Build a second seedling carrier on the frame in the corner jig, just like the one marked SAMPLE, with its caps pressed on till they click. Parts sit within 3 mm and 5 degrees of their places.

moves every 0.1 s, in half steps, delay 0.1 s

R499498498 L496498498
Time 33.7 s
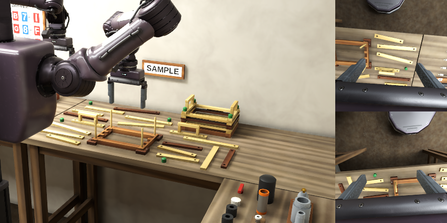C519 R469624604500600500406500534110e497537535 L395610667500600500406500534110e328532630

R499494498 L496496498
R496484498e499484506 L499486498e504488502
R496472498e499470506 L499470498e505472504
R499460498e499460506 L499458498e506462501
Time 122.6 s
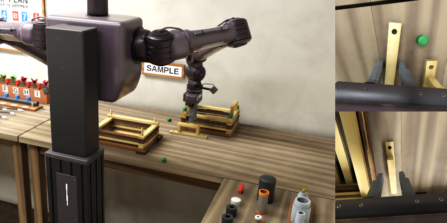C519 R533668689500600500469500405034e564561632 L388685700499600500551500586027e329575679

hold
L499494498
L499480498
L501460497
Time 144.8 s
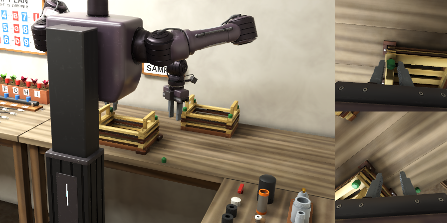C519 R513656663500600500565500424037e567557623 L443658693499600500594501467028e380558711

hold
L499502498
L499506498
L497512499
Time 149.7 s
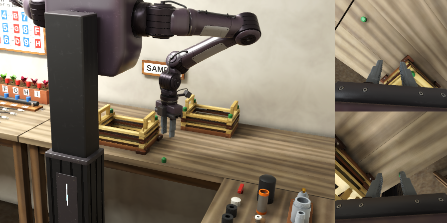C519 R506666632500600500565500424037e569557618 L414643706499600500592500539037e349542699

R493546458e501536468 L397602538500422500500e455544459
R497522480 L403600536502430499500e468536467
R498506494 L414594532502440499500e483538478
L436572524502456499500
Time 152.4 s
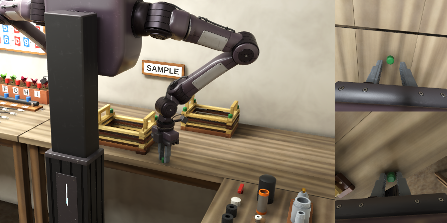C519 R504685622500600500565500424018e568571611 L382678719500600501533499594037e337557688

hold
hold
R499490498
R498472501e504494477
R487446511500492500500e505498473
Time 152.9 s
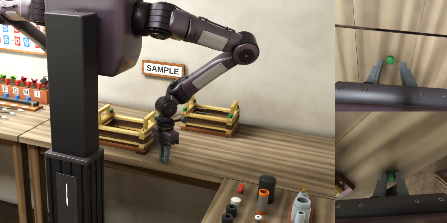C519 R503683622500600500565500424018e569570608 L382678719500600501533499594037e337557688

R472420523500482500500e498502507
R453406541500470500500e485506574
R437402560500458500500e462506638
R431410568499452498500e440480676
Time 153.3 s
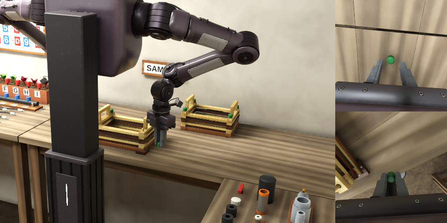C519 R495665629499600501578502437018e565570622 L382677719500600501533499594037e337557688

R436428564499454496500e423448672
R448454549499464498500e429436625
R466486528500476500500e453456569
R483504511500488500500e475486531 L502496495500500500500
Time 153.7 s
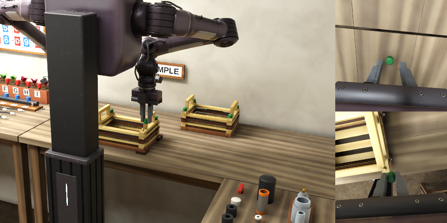C519 R482652642500600500593500464018e551560650 L382678719500600501533500594037e337557688

R494504502501496502500e494498507
hold
R502500499 L501498497
hold
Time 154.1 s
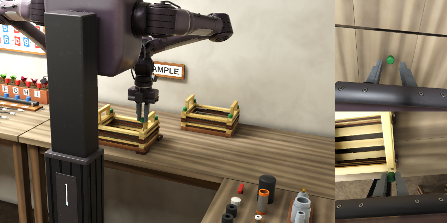C519 R481653643499600500594501467018e550560651 L382678719500600501533500594037e337557688

R499506498 L499498498
R501522497499500498500
R503530497
R502524499
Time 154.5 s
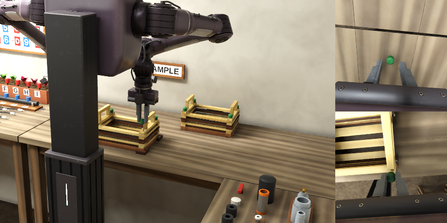C519 R481656643500600500594499467018e550562651 L382678719500600500533500594037e337557688

R502516499 L501506497
R501512497 L500524496499500498500
R501512497 L500534494
R501514497 L500528496
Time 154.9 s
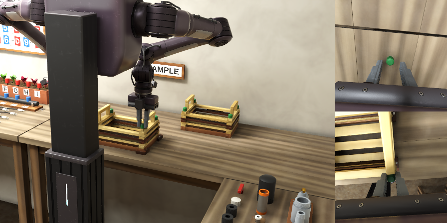C519 R481660643500600500594500467018e549564650 L382681719500600500533500594037e338559689

R501512497500500500510 L501516497500500500463
hold
hold
hold
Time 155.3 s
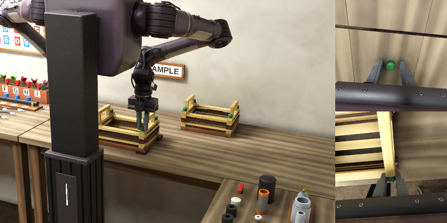C519 R481662643500600499594499467018e549565650 L382685719501600500533500594032e339560690

L501498497
hold
R499492498 L501490497
R499478498502500499500 L502472495500502500500
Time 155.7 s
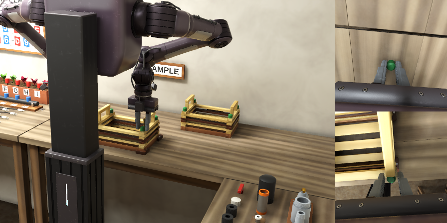C519 R481662643500600499594499467028e549565650 L382685718501600500533500594018e339560690

R501474497502500499472 L510448488500508500500
R500482496 L525420469500520500500
R500492496 L544402447501538502500e481466484
L565398422501556502500
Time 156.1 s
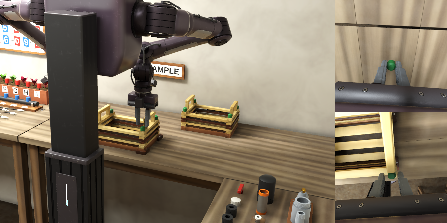C519 R481657643501600500594499467018e549563651 L386671714501600500544500590018e334554685

R504504499 L578400407498568501500
R502508499 L583410401498576501500
R501510497 L585432400498580501500
R501516497 L584462400498580501500
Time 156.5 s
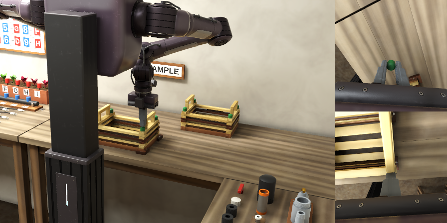C519 R481658643501600500594499467000e549564651 L403650694501600500584499555018e338551690

R501522497 L585486400500580500500e606500591
R501528497 L584496400500578500500
R501530497 L581502404498572501500
L573508415497560499500
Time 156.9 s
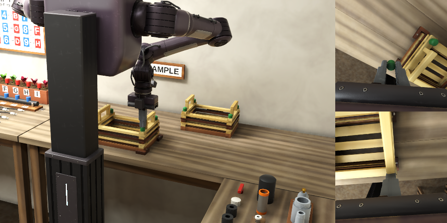C519 R481659643501600501595499467000e549564650 L421647672500600500600500497018e367553709

R501522497 L555514437499546498500
R501502497 L533524462499528498500
R501484497 L516524481500512500500
R501464497 L503512490500504500500
